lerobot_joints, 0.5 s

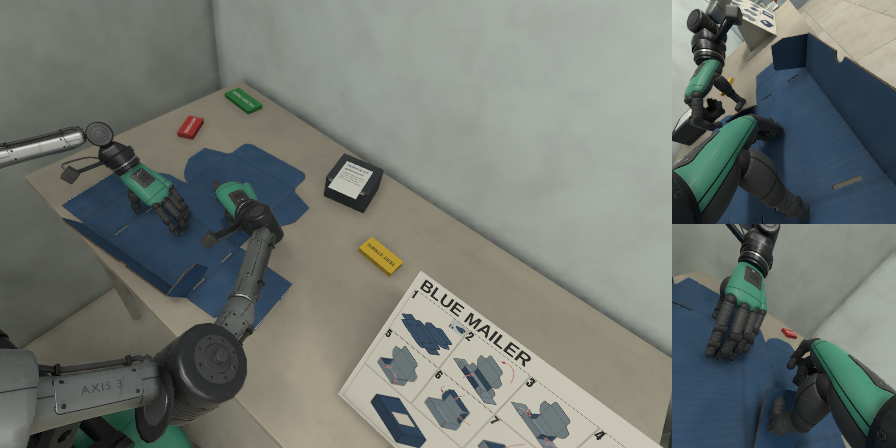R joints 47 28 -59 62 115 -38 -76, 571 -42 51, 18 39 -91, 38 82 43, 28, tips 17 16 107, 16 76 107, 6 44 74, -10 40 67, -21 39 60. L joints 31 22 -34 76 68 -72 -66, 476 81 15, 1 -3 -100, -9 99 -3, 96, tips 15 13 122, 21 -106 124, 4 -106 125, -13 -107 122, -28 -104 102. Torso joints 319. Base. Camera 136 -512 775, 59 25 -76, 52 -84 13
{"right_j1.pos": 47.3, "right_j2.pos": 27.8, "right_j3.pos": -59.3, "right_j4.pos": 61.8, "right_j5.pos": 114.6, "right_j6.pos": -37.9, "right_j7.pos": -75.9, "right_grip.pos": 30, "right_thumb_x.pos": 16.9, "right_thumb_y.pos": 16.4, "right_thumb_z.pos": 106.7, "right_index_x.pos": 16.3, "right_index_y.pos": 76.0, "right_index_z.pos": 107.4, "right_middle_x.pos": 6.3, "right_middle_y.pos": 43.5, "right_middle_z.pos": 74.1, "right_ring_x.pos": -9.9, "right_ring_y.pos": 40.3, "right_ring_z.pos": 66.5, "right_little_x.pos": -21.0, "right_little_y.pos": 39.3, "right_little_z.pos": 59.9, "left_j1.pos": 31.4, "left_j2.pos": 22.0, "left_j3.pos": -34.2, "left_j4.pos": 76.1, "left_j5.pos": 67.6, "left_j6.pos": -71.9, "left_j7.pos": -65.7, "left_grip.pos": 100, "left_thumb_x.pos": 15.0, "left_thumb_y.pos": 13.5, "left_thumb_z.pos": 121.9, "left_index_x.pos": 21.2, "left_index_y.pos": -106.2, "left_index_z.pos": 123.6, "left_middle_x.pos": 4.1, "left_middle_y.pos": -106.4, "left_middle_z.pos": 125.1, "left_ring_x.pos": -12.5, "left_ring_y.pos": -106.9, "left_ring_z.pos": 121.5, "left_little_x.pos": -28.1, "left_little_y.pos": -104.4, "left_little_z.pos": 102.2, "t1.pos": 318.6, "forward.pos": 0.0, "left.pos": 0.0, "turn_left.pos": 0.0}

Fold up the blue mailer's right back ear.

{"right_j1.pos": 49.7, "right_j2.pos": 22.5, "right_j3.pos": -63.5, "right_j4.pos": 54.7, "right_j5.pos": 111.3, "right_j6.pos": -36.9, "right_j7.pos": -74.1, "right_grip.pos": 30, "right_thumb_x.pos": 15.9, "right_thumb_y.pos": 15.8, "right_thumb_z.pos": 106.6, "right_index_x.pos": 16.3, "right_index_y.pos": 76.1, "right_index_z.pos": 107.4, "right_middle_x.pos": 6.3, "right_middle_y.pos": 43.5, "right_middle_z.pos": 73.4, "right_ring_x.pos": -9.9, "right_ring_y.pos": 40.3, "right_ring_z.pos": 66.6, "right_little_x.pos": -20.7, "right_little_y.pos": 39.3, "right_little_z.pos": 60.0, "left_j1.pos": 31.7, "left_j2.pos": 20.9, "left_j3.pos": -35.0, "left_j4.pos": 73.0, "left_j5.pos": 66.7, "left_j6.pos": -71.0, "left_j7.pos": -66.5, "left_grip.pos": 93, "left_thumb_x.pos": 13.2, "left_thumb_y.pos": 7.3, "left_thumb_z.pos": 123.2, "left_index_x.pos": 21.2, "left_index_y.pos": -106.2, "left_index_z.pos": 123.6, "left_middle_x.pos": 0.9, "left_middle_y.pos": -106.3, "left_middle_z.pos": 126.8, "left_ring_x.pos": -12.6, "left_ring_y.pos": -106.9, "left_ring_z.pos": 121.5, "left_little_x.pos": -28.1, "left_little_y.pos": -104.4, "left_little_z.pos": 102.2, "t1.pos": 318.1, "forward.pos": 0.0, "left.pos": 0.0, "turn_left.pos": 0.0}
